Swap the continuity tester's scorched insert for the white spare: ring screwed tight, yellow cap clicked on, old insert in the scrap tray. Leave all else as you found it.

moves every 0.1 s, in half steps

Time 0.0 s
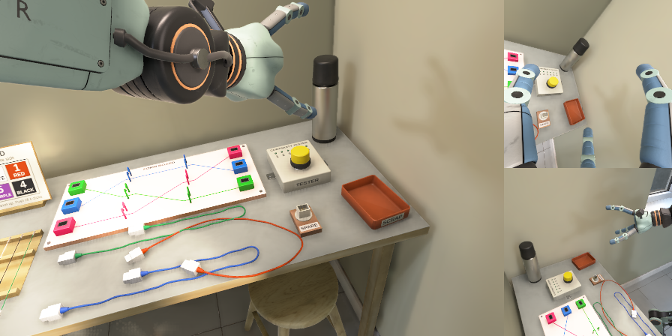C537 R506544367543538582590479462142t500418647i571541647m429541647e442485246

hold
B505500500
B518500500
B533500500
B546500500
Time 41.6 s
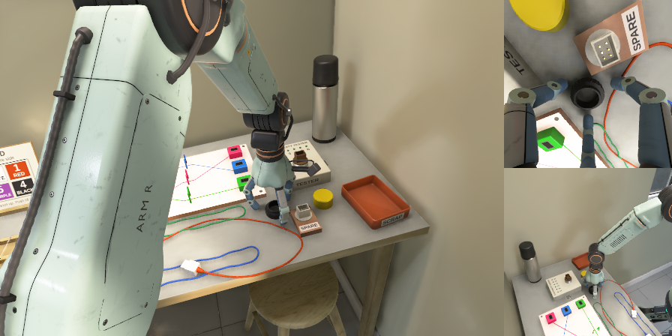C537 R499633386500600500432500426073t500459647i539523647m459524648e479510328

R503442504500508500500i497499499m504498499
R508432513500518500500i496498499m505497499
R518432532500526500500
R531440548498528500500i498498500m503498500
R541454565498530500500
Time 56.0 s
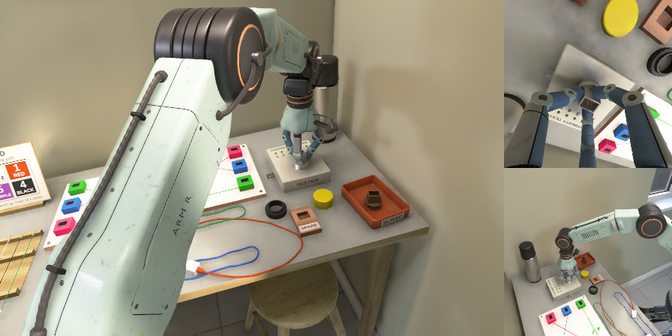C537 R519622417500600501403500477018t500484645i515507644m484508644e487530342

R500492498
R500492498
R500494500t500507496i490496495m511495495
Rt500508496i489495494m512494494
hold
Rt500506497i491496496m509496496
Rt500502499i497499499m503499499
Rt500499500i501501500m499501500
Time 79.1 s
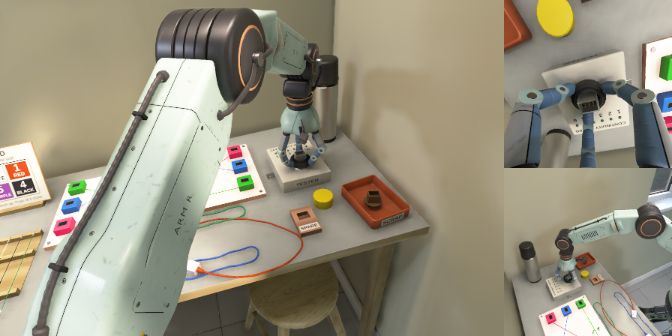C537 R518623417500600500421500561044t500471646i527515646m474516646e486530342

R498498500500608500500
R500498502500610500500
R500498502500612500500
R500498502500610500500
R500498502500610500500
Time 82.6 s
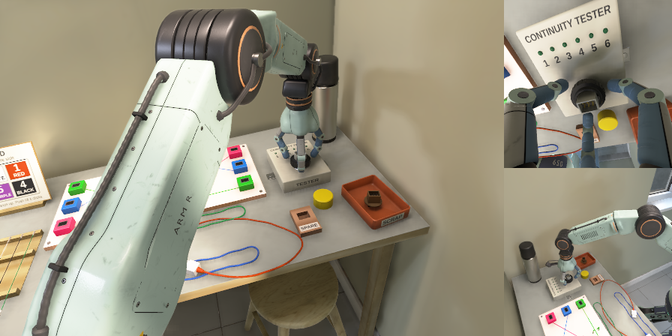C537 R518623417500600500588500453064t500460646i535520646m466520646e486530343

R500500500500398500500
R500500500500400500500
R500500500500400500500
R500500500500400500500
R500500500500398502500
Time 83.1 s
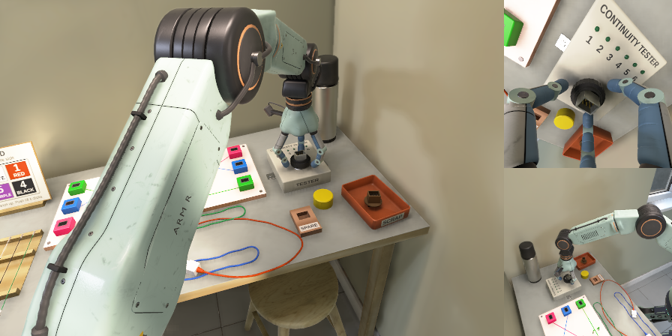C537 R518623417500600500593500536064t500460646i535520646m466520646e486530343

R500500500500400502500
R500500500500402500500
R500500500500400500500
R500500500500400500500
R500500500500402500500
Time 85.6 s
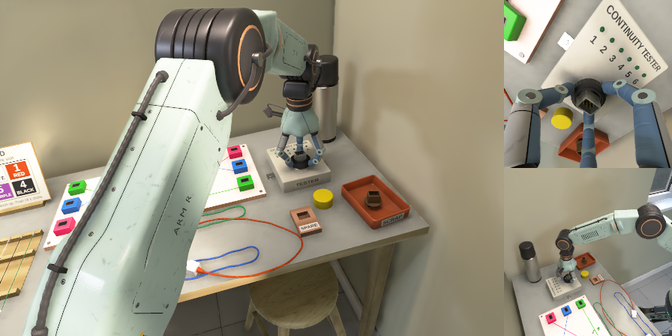C537 R518623417500600500594500534044t500470646i528515646m476516645e486530343

R500498502500590500500
R500500502500556500500i459484475m533472475
R502498502500522500500i457490475m529467475
R502498502i455493475m526464476
Ri455494475m525462475
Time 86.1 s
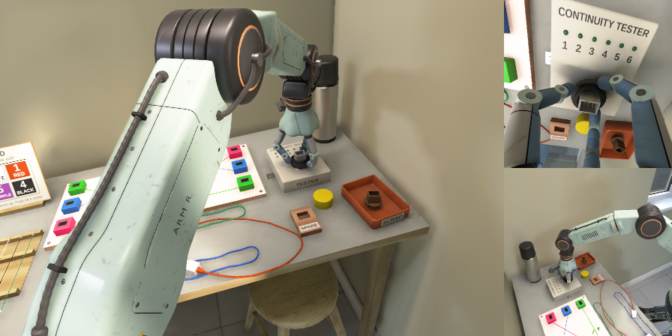C537 R518623417500600500600500492044t500470645i531506645m482524645e486530343

R502498502500506500500i454495476m525461475
R502498502500530500500i454496475m525460474
R502498502500550498500i454497475m525459473
R500498498498540498500t501531484i455500476m524457473
R499498496500518500500t501531484i457504478m522453473
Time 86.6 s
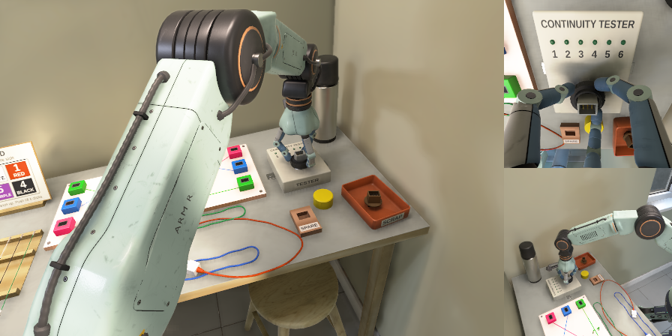C537 R518623418500600500596500472043t500471645i528503644m483527644e486530343

Rt501531484i456507479m520450472
Rt501530484i456508479m520449472
Rt501524489i462502482m522457476
Rt500508497i487499496m513484494
Rt500499500i501500500m499500500
Rt500497500i502502500m497502500
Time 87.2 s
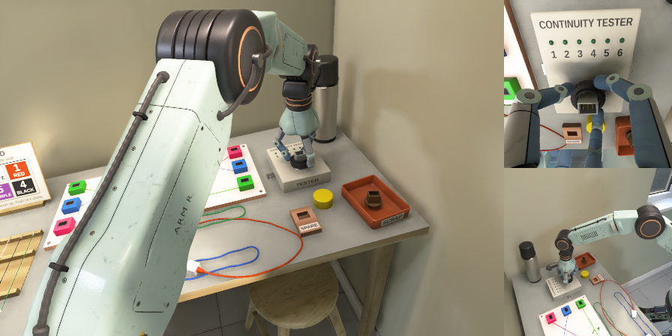C537 R518623418500600500595500468047t500469645i531501644m484529644e486530343

Rt500496500i503505500m494502500
Rt500490501i509510501m488503501
Rt500490501i507516502m486496502
Rt500495501i504515502m488493502
R500496500i499510501
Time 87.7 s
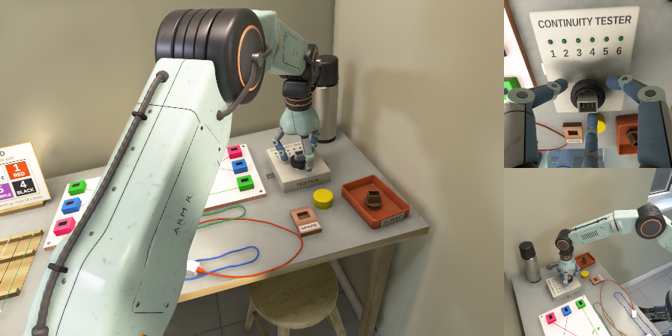C537 R518623417500600500595500467066t500459646i537518646m468525646e487530343

R500478500m496494501
R500460498t500499500i499502500m498496500
R503454494500498500500t500506499i492496499m507492498
R506460485500496500500t500502501i497499501m501498500
R514476466500494500500t500509499i490494498m510493498
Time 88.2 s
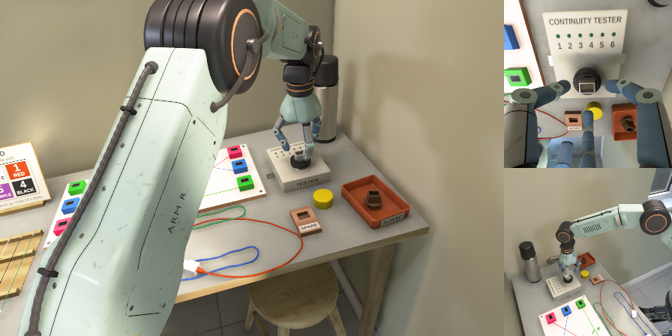C537 R519613415500600501595500469057t500463646i532518646m469518646e486525340

R521492445498490500500t500499501i501501501m497501501
R529504428500490500500t500498500
R531516417500490500500
R528526422498488500500
R524536436498488500500m499501500
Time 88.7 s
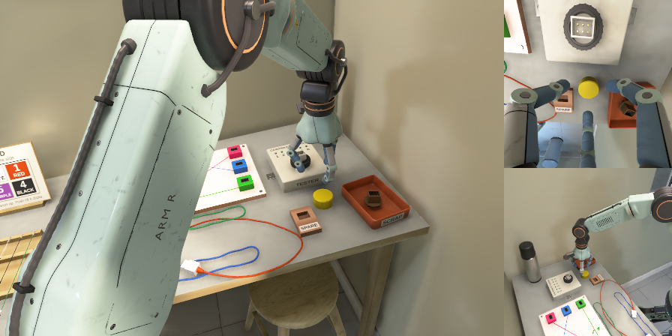C537 R527617395500600500598500479060t500462646i533519647m467519647e488515329

R517540459500490500500
R510538481500492500500
R501524494
hold
hold
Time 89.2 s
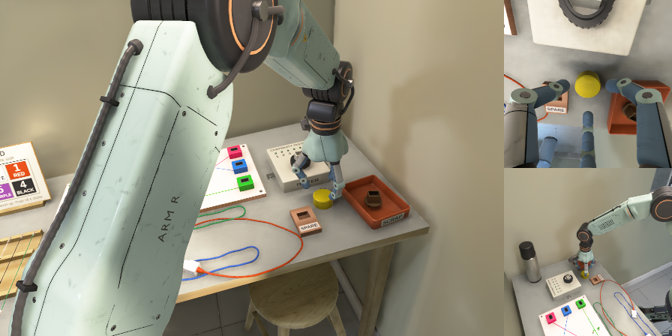C537 R528624391500600500599500484060t500462646i533519647m467519647e489515328

hold
R500514500
R502530500
R502538500
R500538500t500506500i494497500m505497500
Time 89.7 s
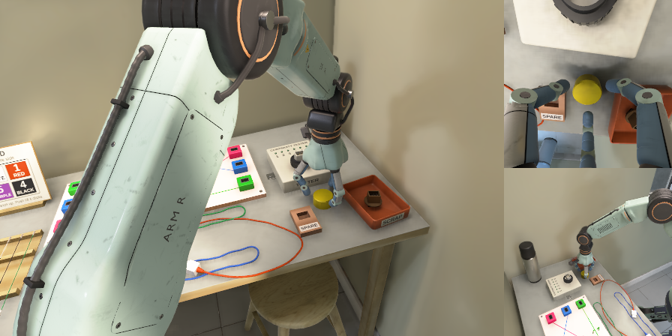C537 R529630391500600500599500484060t500462646i533519647m467519647e491517330

R500532500t500512500i489494500m510494500
R500522500t500512500i489494500m510494500
R500512500t500512500i489494500m510494500
R500506500t500505498i493496497m507496497
Rt500518492i477486487m523486488
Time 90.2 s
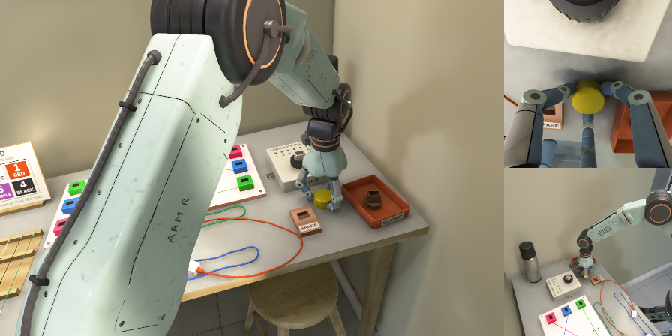C537 R529634391500600500599500484042t500472647i525515647m474515647e492520332

Rt500529484i464479474m536479475
Rt500533481i461477470m540477471
Rt500532482i462478472m539477472
hold
Rt500531483
hold
R500498500
R500482500
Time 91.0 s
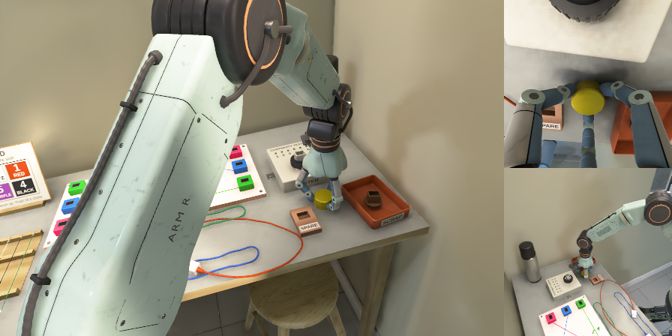C537 R529634391500600500599500484039t500473646i523514646m475515646e492520332

R498460502
R495440511
R491428523
R483428543
R476432564
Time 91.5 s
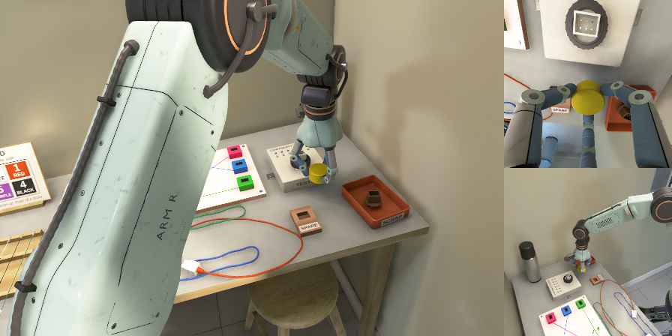C537 R526618396500600500599500484039t500473646i523514646m475515646e488515330

R470450577
R470468581
R471486572
R476498560
R487516536
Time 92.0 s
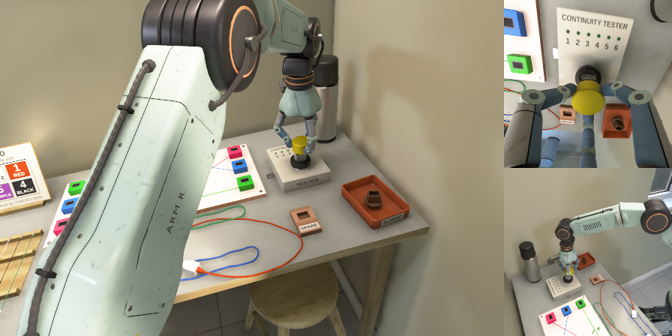C537 R518611417500600500599500484039t500473646i523514646m475515646e485524339

R494528515
R499528504
R500520500
R500510500
hold
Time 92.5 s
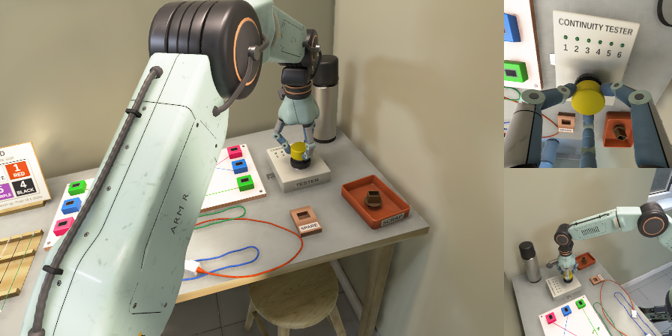C537 R518616418500600500599500484039t500473646i523514646m475515646e486528341

hold
hold
R499502494511500494500
R496504488523500489500i462478472m538475472
R496504488517500492500
R498506498
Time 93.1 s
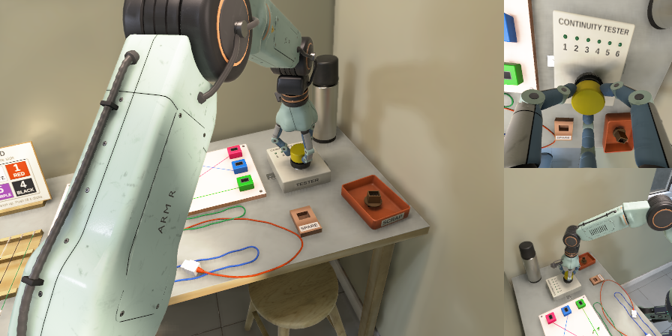C537 R517617416505599511599497484039t500473646i523514646m475515646e484520336

R503508508
R506506511
R503502508494500503500
R503502506489500506500
R503504504485500506500
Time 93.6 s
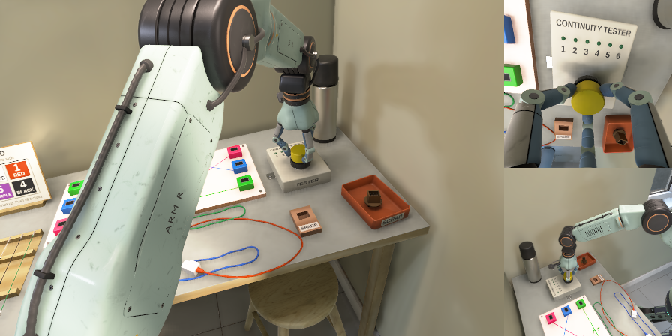C537 R518618418502600505599498484039t500473646i523514646m474514646e485524339

R502502502487500506500
R500502500493500505500
hold
hold
R500500500
hold
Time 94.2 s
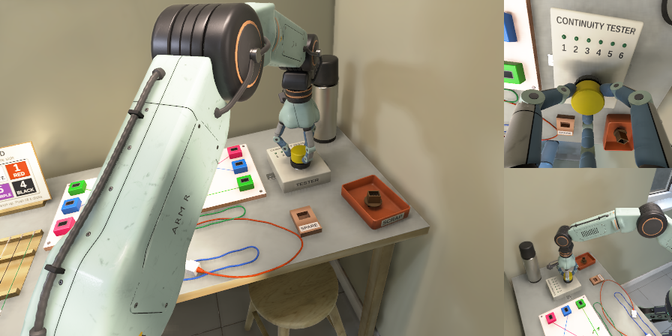C537 R518618418500600500599500484039t500473646i523514646m474514646e486528342

R500508500
R500516500
R500518500i463477473m539477472
R500526500
R500532500
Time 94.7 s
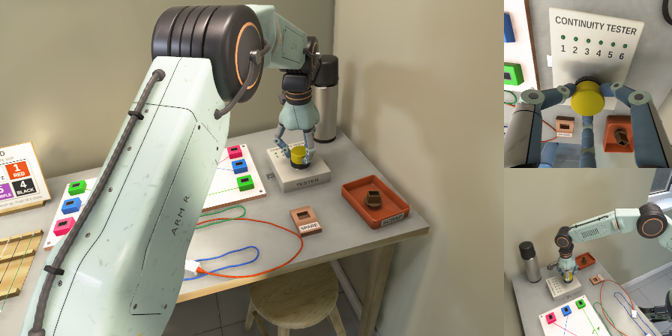C537 R518620418500600501599500484039t500473645i523514645m474514645e486529342

R500536500
R500538500
Rm539478474
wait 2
R500524500
R500512500
R500504500
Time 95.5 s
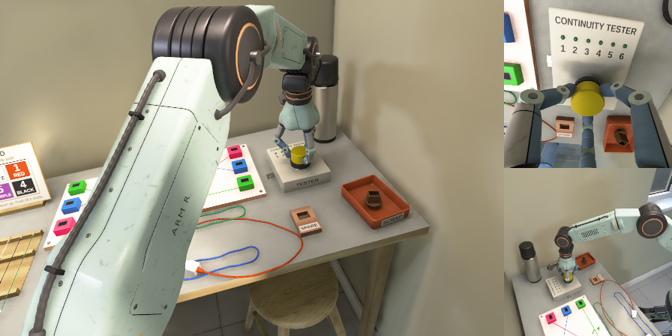C537 R518620418500600500599500484039t500473645i522514645m474514645e486529342

R500498498
R500498500
R500498500
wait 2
Rt500517493i479487489m522487490
Rt500500501i499500500m501500500
Rt500498500i502501500m499501500
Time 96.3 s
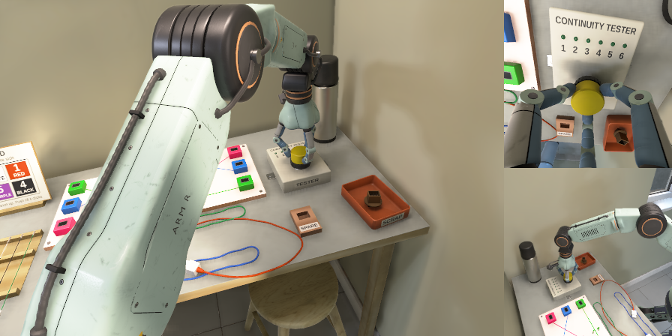C537 R518619418500600500599500484040t500472646i523514646m474515646e486529342

Rt500496500i503502500m497502500
Rt500490500i510505500m492505500
Rt500488500i512506500m490506500
Rt500492500i509504500m494504500
Rt500497500i504502500
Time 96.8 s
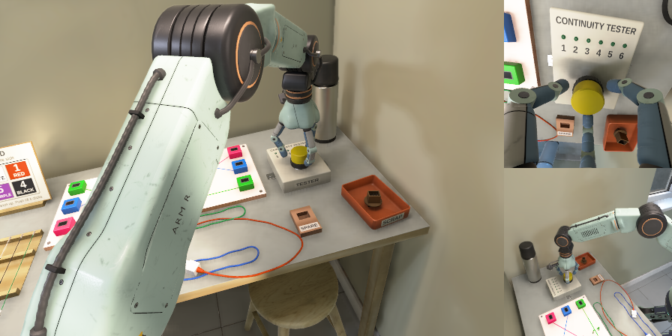C537 R518619418500600500599500484065t500460646i535520646m464520646e486529342

hold
hold
R500490500
R500470500
R500454498504500497500
R497446494509500495500
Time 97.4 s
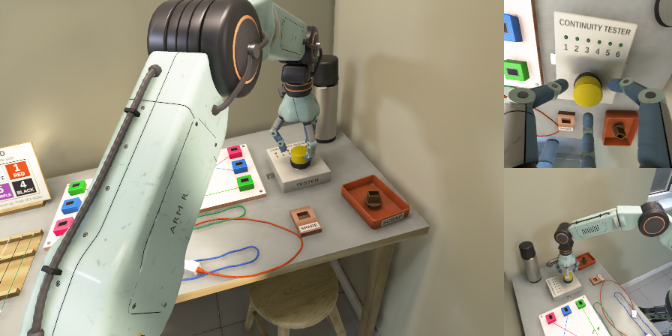C537 R518613418500600501599500484066t500460646i535521646m464521646e485526340

R492446483517500492500
R486446470523500489500
R482452458527500488500
R480458454527500488500
R480464454527500488500
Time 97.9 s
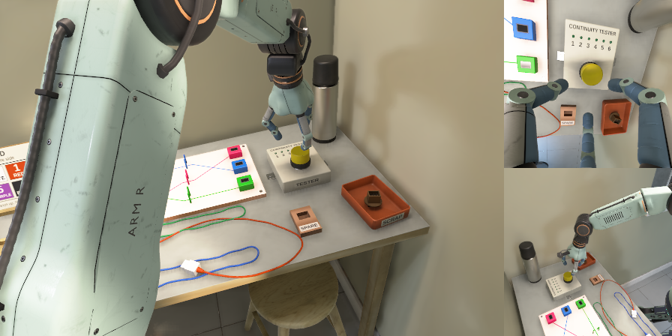C537 R515601411509597520598494483066t500460646i535521646m464521646e478505322

R483472460527500488500
R485478466527500488500
R488484473527500488500
R492490483519500491500
R497496492508500497500
